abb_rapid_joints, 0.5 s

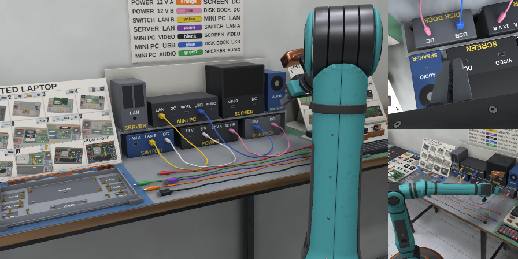R joints 42 -1 106 56 46 -77, 672 -374 161, 83 6 -56, -7 100 0, 3. Camera -426 499 415, 88 -42 -24, -44 -90 -4
MoveAbsJ [42.1,-1.3,106.1,56.5,45.6,-77.0], vmax, fine, tool0;
g_MoveTo 3.0;

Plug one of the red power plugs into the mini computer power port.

MoveAbsJ [36.5,-5.3,111.5,57.9,59.5,-88.8], vmax, fine, tool0;
g_MoveTo 6.5;
